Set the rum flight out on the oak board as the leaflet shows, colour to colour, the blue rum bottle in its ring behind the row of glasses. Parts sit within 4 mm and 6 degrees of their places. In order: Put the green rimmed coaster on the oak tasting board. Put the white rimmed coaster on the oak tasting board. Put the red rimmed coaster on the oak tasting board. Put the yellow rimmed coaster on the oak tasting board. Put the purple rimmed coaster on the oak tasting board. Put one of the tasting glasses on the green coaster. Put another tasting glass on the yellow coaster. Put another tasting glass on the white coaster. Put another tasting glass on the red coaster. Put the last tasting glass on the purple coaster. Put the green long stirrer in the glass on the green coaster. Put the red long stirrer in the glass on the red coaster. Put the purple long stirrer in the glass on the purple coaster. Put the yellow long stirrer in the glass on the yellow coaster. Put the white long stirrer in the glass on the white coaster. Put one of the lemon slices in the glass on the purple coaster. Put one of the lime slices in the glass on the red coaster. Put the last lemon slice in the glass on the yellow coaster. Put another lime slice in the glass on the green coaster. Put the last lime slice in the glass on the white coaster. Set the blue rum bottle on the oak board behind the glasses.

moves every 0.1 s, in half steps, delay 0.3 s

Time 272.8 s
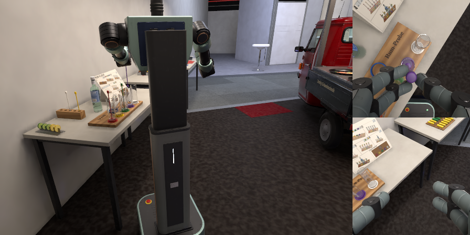C522 R500534692462564566587500550058t500462645i512537646m488536646e550563620 L396556690495595529596496528005t500513645i512488647m488495646e412540605

L500526497
L500540497
L500554497
L498568496
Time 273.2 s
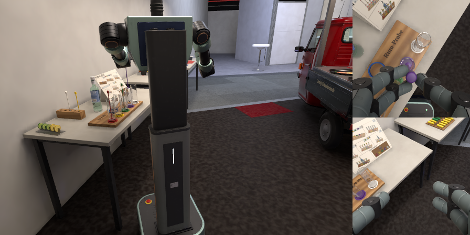C522 R500534692462564566587500550058t500462645i512537646m488536646e550563620 L396562690496595529596496528005t500513645i512488647m488495646e412543604

L498574496
L499580494
L501578493
L499566492
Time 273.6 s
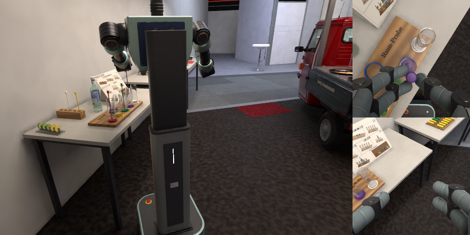C522 R500534692462564566587500550058t500462645i512537646m488536646e550563620 L396576690496596529596496528005t500513645i512488647m488495646e413549600

L499554492
L499538494
L498526496
L498514499
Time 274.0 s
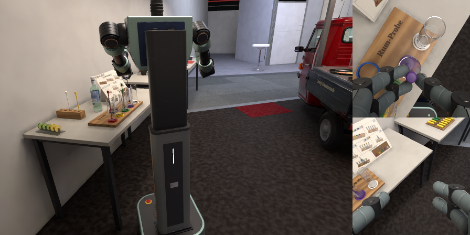C522 R500533692462564566587500550058t500462645i512537646m488536646e550563620 L396591689496595529596496528005t500513645i512488647m488495646e414555596

L500512497
hold
hold
Li500502499
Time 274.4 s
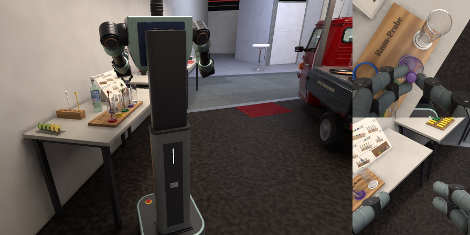C522 R500534692462564566587500550058t500462645i512537646m488536646e550563620 L396596689496595529596496528005t500513645i512488647m488495646e414556595

Lt500499500i500501500
Lt500501500i500499500m500499500
Lt500503500i500498500m500497500
Lt500504500i500497500m500496500
Lt500505500i500496500m500495500
Lt500506500i500494500m500488501
hold
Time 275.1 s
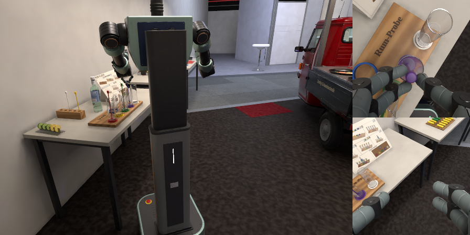C522 R500534692462564566587500550058t500462645i512537646m488536646e550563620 L396596689496595529596496528009t500515646i512486647m488493646e414556595

hold
Lm500496500
hold
hold
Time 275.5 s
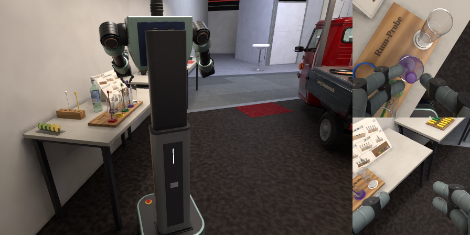C522 R500533692462564566587500550058t500462645i512537646m488536646e550563620 L396596689496595529596496528023t500521646i512481647m488482647e414556595

L501484493
L501470488t500502500i500498500m500498500
L501458483
L496448479m500498500
L476446476
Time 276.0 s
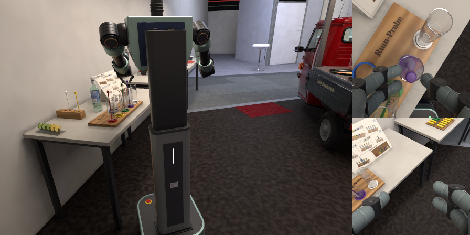C522 R500534692462564566587500550058t500462645i512537646m488536646e550563620 L396594689496595530596496528024t500521646i512480647m488480647e414556595

L453450473500500503500
L428458469
L412462464500500503500
L404466460
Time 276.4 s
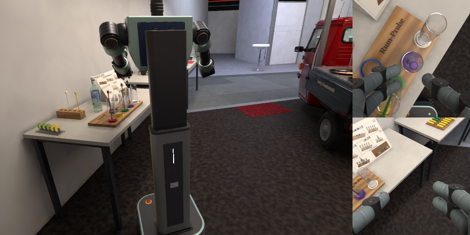C522 R501534692462564566587500550058t500462645i512537646m488536646e550563620 L393584684495595530596496528028t500523646i512478647m488478647e411556594

L405472459
L405476456502500501500
L405478453
L406486452500500503500
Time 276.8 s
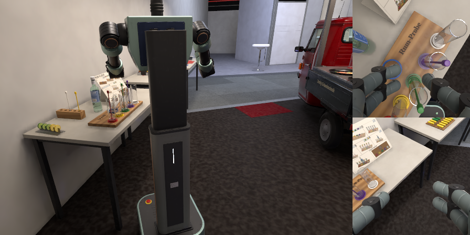C522 R500534692462564566587500550058t500462645i512537646m488536646e550563620 L374576677493595530596498528028t500523646i512478647m488478647e397556591

L407492450
L408498446499498502500
L408502443499498502500
L412510444
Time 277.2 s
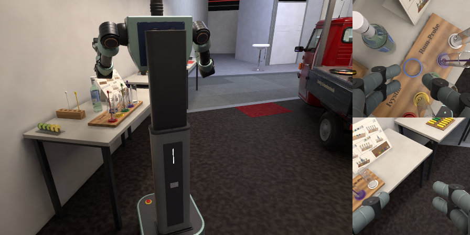C522 R500533692462564566587500550058t500462645i512537646m488536646e550563620 L353573668492595531596499528028t500523646i512478647m488478647e380555583

L413518445
L413526445
L418532446
L421542448
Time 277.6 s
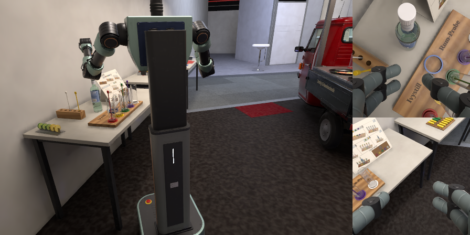C522 R500533692462564566587500550058t500462645i512537646m488536646e550563620 L333574656491595530596500529028t500523646i512478647m488478647e366553571

L427550453
L440554463
L457552474499502502500
L474540487
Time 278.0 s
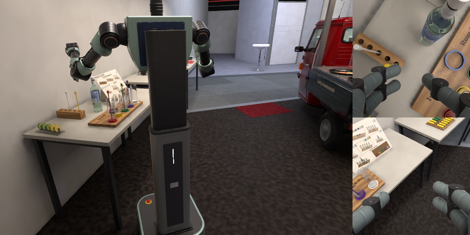C522 R500533692462564566587500550058t500462645i512537646m488536646e550563620 L315583645492595530596499529028t500523646i512478647m488478647e358551561

L488528496
L498514499
hold
hold
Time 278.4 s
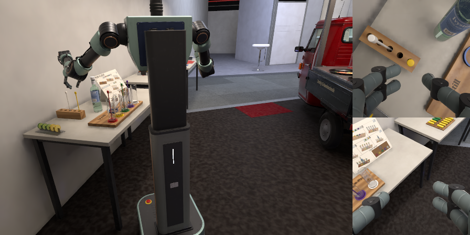C522 R500533692462564566587500550058t500462645i512537646m488536646e550563620 L306593640492595530596500528028t500523646i512478647m488478647e357550559

hold
hold
hold
L504496501
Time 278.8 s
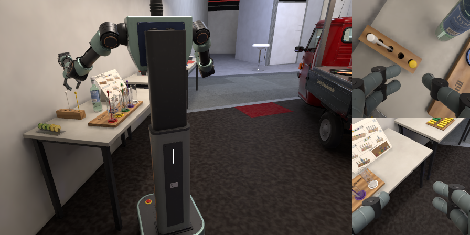C522 R500533692462564566587500550058t500462645i512537646m488536646e550563620 L306595640491595530596500528028t500523646i512478647m488478647e358551559

hold
hold
hold
R502498497 L503510502
L502524507
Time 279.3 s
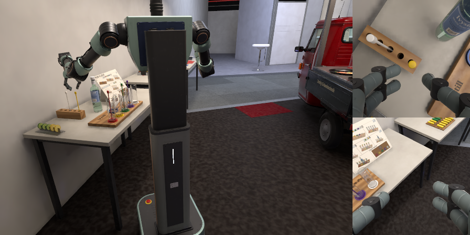C522 R500533692462564566587500550058t500462645i512537646m488536646e550563620 L306595641491595529596500528028t500523646i512478647m488478647e358551560

L501534508
L500538510t500496500i500505500m500504500
L499532507t500495500m500505500
L501522506t500495500i500505500m500505500
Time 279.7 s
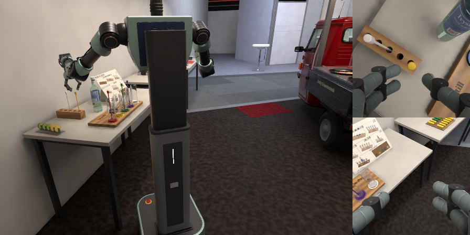C522 R500533692462564566587500550058t500462645i512537646m488536646e550563620 L306598642491595530596500528028t500523646i512478647m488478647e359551562

L500510503t500495500i500506500m500505500
Lt500495500i500505500m500505500
Lt500495500i500506500m500505500
Lt500495500i500506500m500505500
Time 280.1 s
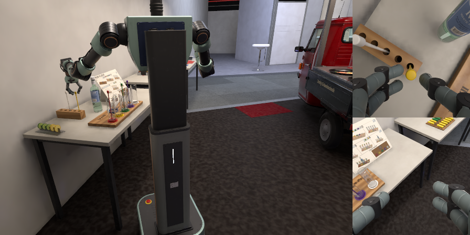C522 R500533692462564566587500550058t500462645i512537646m488536646e550563620 L306605644492595529596500528018t500518646i512483647m488483647e361551564

Lt500495500i500506500m500505500
Lt500500499i500501500m500505500
Lt500501499i500500499m500505500
Lm500505500
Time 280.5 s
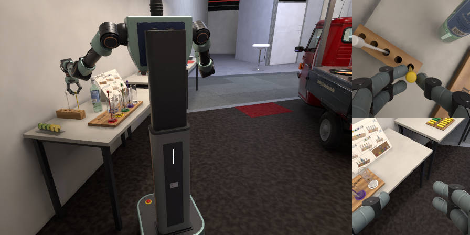C522 R500533692462564566587500550058t500462645i512537646m488536646e550563620 L306605644491595530596500528009t500514646i512488648m488488647e361551565

Lt500495499i500505498m500501499
Lt500494499i500506499m500501499
hold
hold
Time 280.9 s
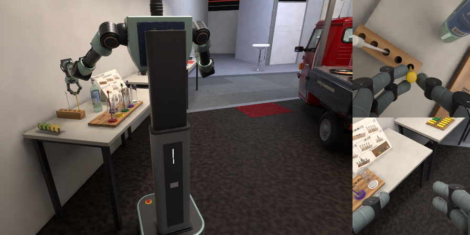C522 R500533692462564566587500550058t500462645i512537646m488536646e550563620 L306605644491595529596500528007t500515645i512488647m488494647e361551564

L502486497i500506498
L501476498
L501468498
L501462498
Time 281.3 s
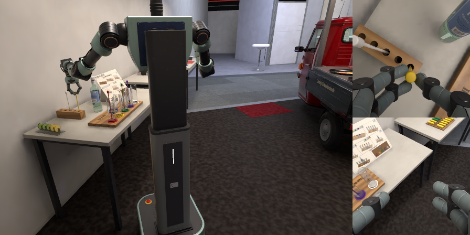C522 R500533692462564566587500550058t500462645i512537646m488536646e550563620 L306605644491595529596500528005t500512646i512488648m488494646e361551564

L502458497
L502452497
L502446497
L504438495
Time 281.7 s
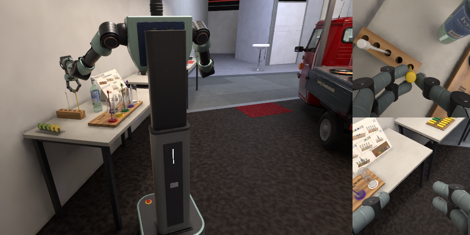C522 R500533692462564566587500550058t500462645i512537646m488536646e550563620 L305598644491595530596500528005t500513646i512488648m488494646e359550564

L505426487
L510416475
L511412463
L515410455
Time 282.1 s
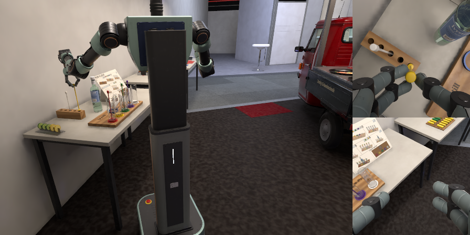C522 R500533692462564566587500550058t500462645i512537646m488536646e550563620 L306586644491595530596500528005t500513646i512488648m488494646e357547563

L517416450
L518422448
L517432452
L514444460
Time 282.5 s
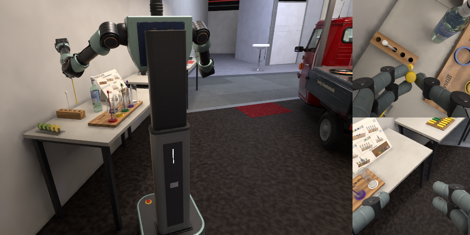C522 R500533692462564566587500550058t500462645i512537646m488536646e550563620 L308567636491595530596501528005t500513646i512488648m488494646e351543554

L509460469
L506472479
L506486489
hold
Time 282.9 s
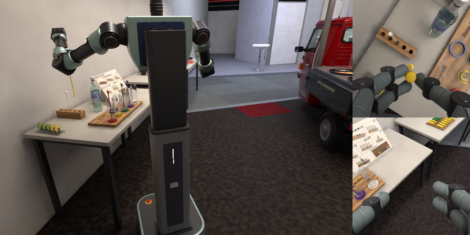C522 R500533692462564566587500550058t500462645i512537646m488536646e550563620 L311554627491595530596501528005t500513646i512488648m488494646e346537546

hold
hold
L501496498 B504498500
B514492500
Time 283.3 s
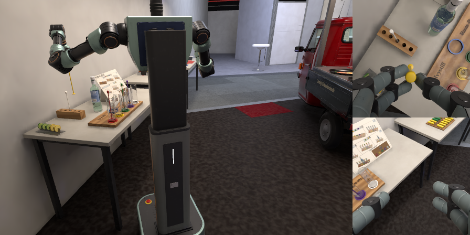C522 R500533692462564566587500550058t500462645i512537646m488536646e550563620 L311552625491595529596500528005t500513646i512488648m488494646e345536545

B528484501
L507500511 B539478501
B543476500
B540477500
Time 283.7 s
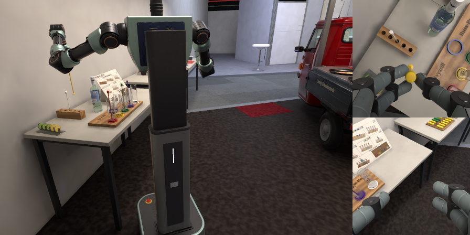C522 R500532694462564567587499550058t500462645i512537646m488536646e551563626 L312551627492595530596500528005t500513646i512488648m488494646e347536552

B531482500
B516491500
hold
hold
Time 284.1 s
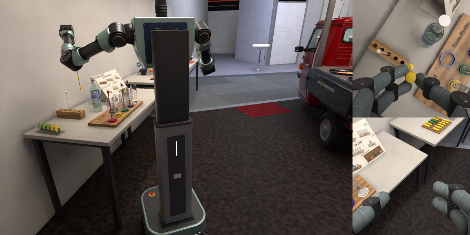C522 R506535719462565566587500550058t500462645i512537646m488536646e556563645 L317552651491595529596500528004t500512646i512488648m488494646e351536570

hold
hold
hold
hold
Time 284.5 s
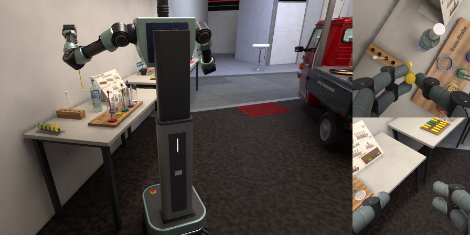C522 R506532716462564567586499550058t500462645i512537646m488536646e556563646 L317551649491595530596500528004t500512646i512488648m488494646e351536570

hold
hold
hold
L505498494
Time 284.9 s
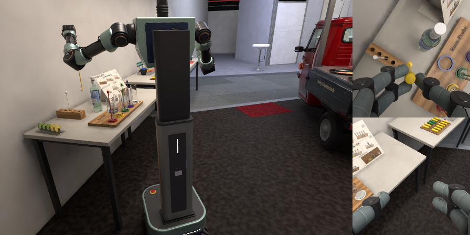C522 R506534720462565566587500550058t500462645i512537646m488536646e556563647 L317552653491595529596500528004t500512646i512488648m488494646e351536572

L516500500500504500500
L533500500500508500500
L552500498500514500500
L566500493500518500500
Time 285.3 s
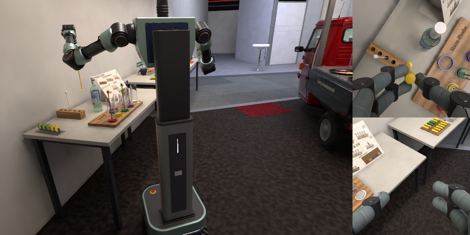C522 R506533718462564566587500550058t500462645i512537646m488536646e556563646 L318552651491595530596500528004t500512646i512488648m488494646e351536571

L581500490500522500500
L593502491500522500500
L599502491501522498500
L600500489500520497500
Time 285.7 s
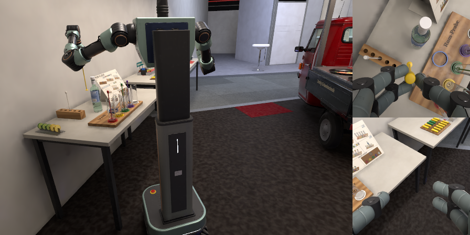C522 R506533718462564566587500550058t500462645i512537646m488536646e556563646 L329552651494595530599500517004t500512646i512488648m488494646e351537566

L595494483498518499500
L595490476500518500500
L594484467501516498500
L591482462500512497500
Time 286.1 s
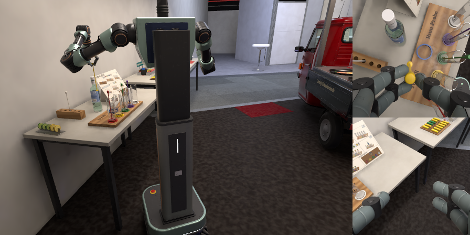C522 R506533718462564566587500550058t500462645i512537646m488536646e556563646 L350553649499595531600500501004t500512646i512488648m488494646e352539563

L585484460500510497500
L578490462500510500500
L563500468500508500500
L551512474500506497500
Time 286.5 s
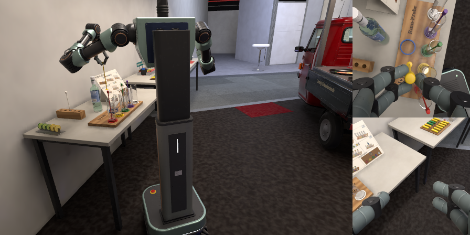C522 R506533718462564566587500550058t500462645i512537646m488536646e556563646 L371550642503595531600500491004t500512646i512488648m488494646e351538560

L529520482
L513520490500502500500
L505512494
hold
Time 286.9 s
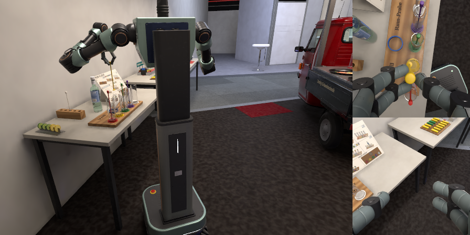C522 R506534718462564566587500550058t500462645i512537646m488536646e556563646 L383551636505595531599500485004t500512646i512488648m488494646e351538557

hold
hold
hold
L500500503496500499500
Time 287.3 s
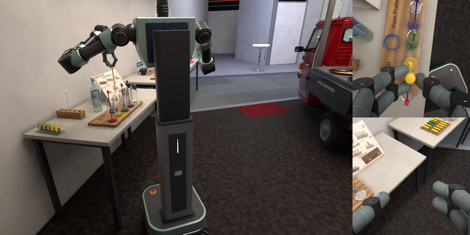C522 R506533718462564566587500550058t500462645i512537646m488536646e556563646 L384554636505595531599500485004t500512646i512488648m488494646e351538556

L501502506494500498500
L502508507494500498500
L500514503
L501516498497500500500
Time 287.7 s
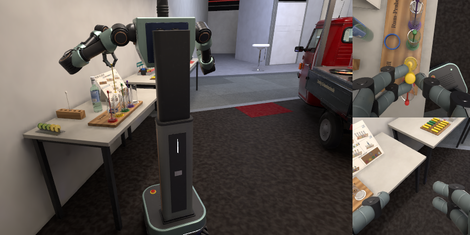C522 R506533718462564566587500550058t500462645i512537646m488536646e556563646 L384554637506595529599499485004t500512646i512488648m488494646e355545562

L501518496
L502522497
L501528498
L501540498
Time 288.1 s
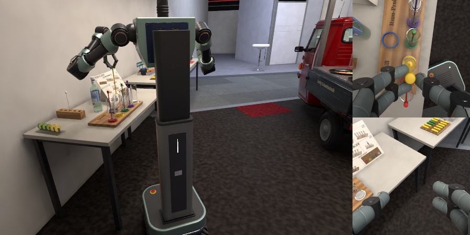C522 R506533718462564566587500550058t500462645i512537646m488536646e556563646 L384557638506596526599498485004t500512646i512488648m488494646e358550564

L501554498
L501568498
L501576496
L501580493
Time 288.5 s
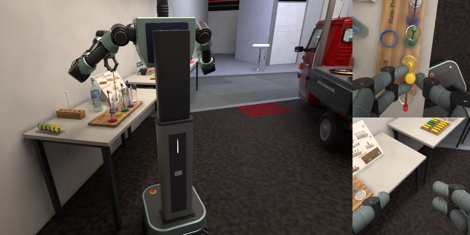C522 R506533718462564566587500550058t500462645i512537646m488536646e556563646 L384565638506596526599498485004t500512646i512488648m488494646e361554559

L502576491
L502566491
L502552491
L501536493
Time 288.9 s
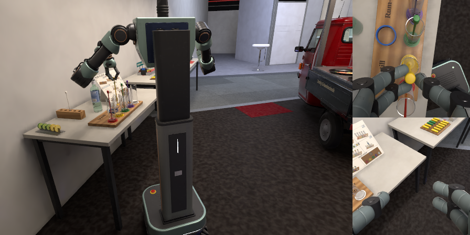C522 R506533718462564566587500550058t500462645i512537646m488536646e556563646 L384582637506596526599498485004t500512646i512488648m488494646e368561551

L501524496
L501514498
L501510498
L501506498
